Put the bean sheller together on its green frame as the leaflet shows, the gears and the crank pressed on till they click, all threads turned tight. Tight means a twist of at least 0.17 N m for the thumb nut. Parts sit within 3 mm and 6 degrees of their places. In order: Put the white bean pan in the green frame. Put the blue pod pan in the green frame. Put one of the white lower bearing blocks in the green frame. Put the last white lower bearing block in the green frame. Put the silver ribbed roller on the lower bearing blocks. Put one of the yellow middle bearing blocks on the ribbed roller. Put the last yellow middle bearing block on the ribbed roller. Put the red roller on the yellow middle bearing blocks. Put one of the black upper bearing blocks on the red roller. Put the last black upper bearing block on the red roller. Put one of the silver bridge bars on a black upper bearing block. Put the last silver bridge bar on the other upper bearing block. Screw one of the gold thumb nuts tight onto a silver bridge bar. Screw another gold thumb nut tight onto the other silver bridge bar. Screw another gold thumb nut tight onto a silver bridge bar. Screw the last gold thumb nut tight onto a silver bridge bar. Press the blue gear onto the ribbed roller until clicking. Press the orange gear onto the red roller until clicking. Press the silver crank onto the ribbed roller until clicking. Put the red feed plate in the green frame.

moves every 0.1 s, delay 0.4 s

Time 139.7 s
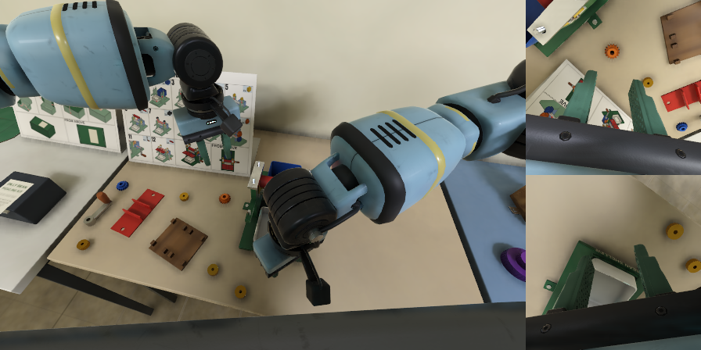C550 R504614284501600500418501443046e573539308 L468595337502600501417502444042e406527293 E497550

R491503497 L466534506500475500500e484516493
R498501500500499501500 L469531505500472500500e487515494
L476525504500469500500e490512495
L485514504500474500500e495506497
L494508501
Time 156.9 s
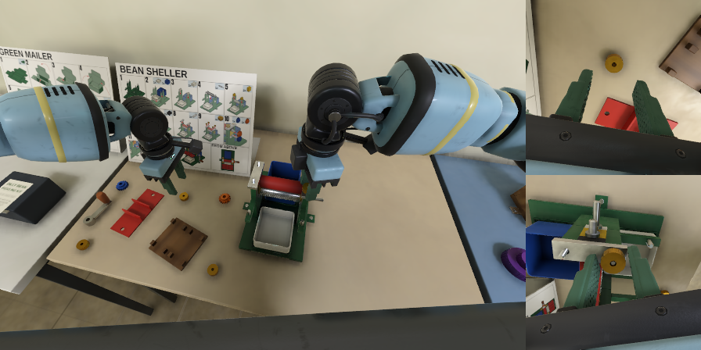C550 R524595320500600500514500401032e599545300 L441621341501600501480501402046e392539287 E497550

R500500500500444500500
R500500500500443500500e500497500
R500500500500443500500
R500500500500444500500
R500501500500444500500
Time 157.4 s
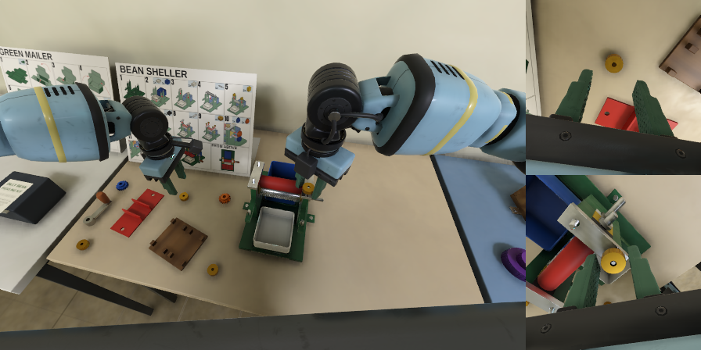C550 R524595320500600500590500457032e599546301 L441621341501600501480501402046e392539287 E497550

R500500500500443500500
R500500500500443500500
R500500500500444501500e501497499
R500500500500444501500
R500500500500444500500
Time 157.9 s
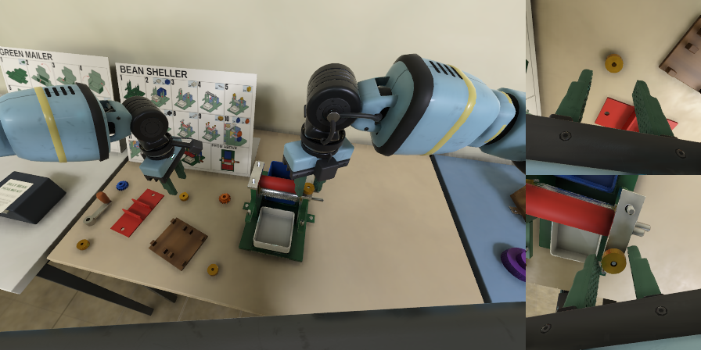C550 R524595320501600500587499550032e599546301 L441622341501600501480501402046e392539288 E497550

R500501500500443500500
R500500500500443500500
R500500500500444500500
R500500500500444500500
R500500500500444500500e500497500
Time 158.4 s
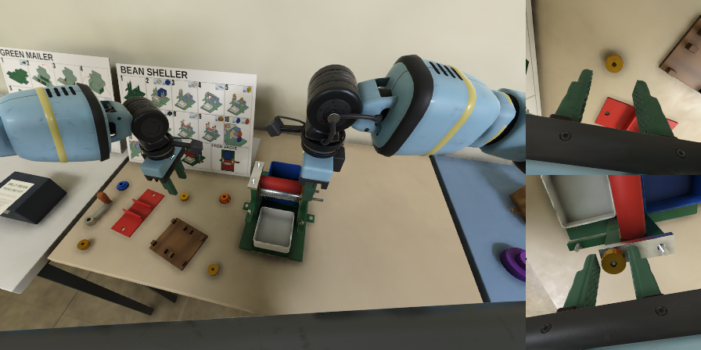C550 R524596320500600500498500600032e599546301 L441622342501600501480501402046e392539288 E497550

R500500500500444500500
R500499500500443500500
R500500500500443500500
R500500500500444500500
R500500500500444500500
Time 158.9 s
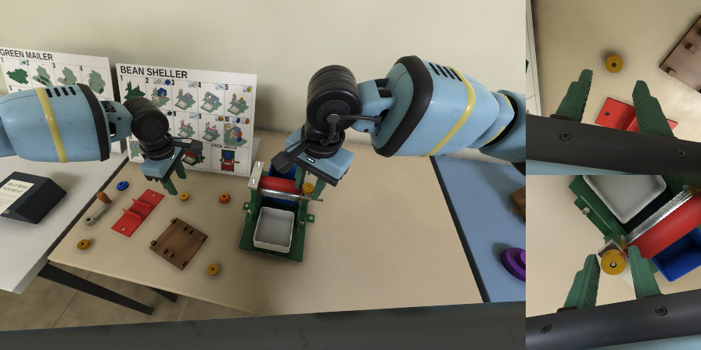C550 R524596320500600501412500547032e599546301 L441622342501600501480501402046e392539288 E497550

R500500500500445500500
R500500500500458500500
R500500500500474499468
R500500500500488499500
hold
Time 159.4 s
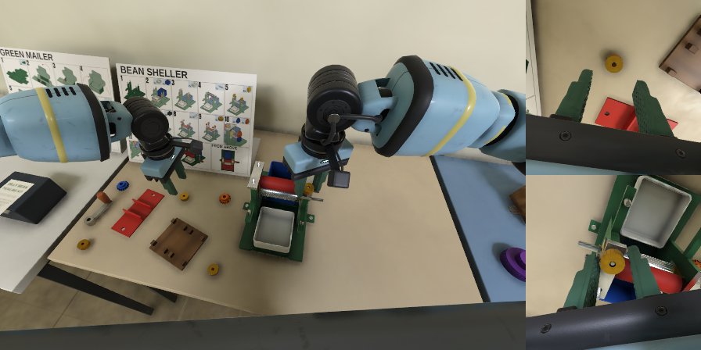C550 R524596320500600500422500437032e599547301 L441622342501600501480501402046e392539288 E497550

hold
hold
hold
R500500500500523501500e501497500
R500500500500547501500
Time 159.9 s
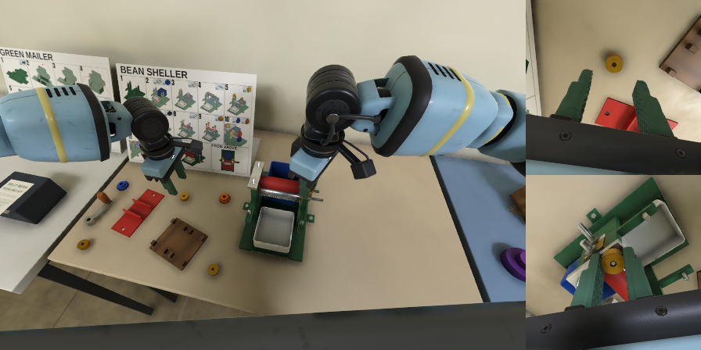C550 R524596320501600501440501420022e598546301 L441622342501600501480501402046e392539288 E497550

R500500500500555500500
R500500500500555500500
R500500500500556500500e500498500
R500500500500556500500
R500500500500556500500
R499500500500556500500
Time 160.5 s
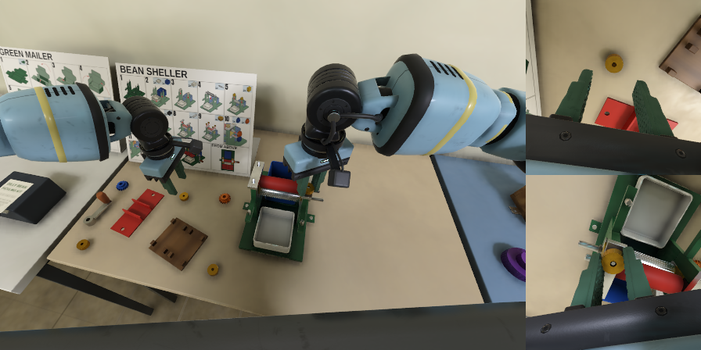C550 R524596320500600500400500495022e599546301 L441622341501600501480501402046e392539287 E497550

R499500500500556500500
R499500500500556500500e500498500
R499500500500556500500
R499500500500556500500
R499500500500556500500
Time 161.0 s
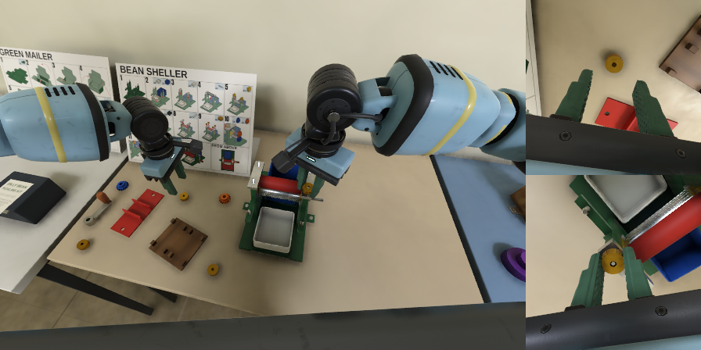C550 R524596320500600500438500578022e599546301 L441622341501600501480501402046e392539288 E497550

R499500500500556500500
R499500500500556500500e500498500
R499500500500555500500
R499500500500555500500
R499500500500556500500
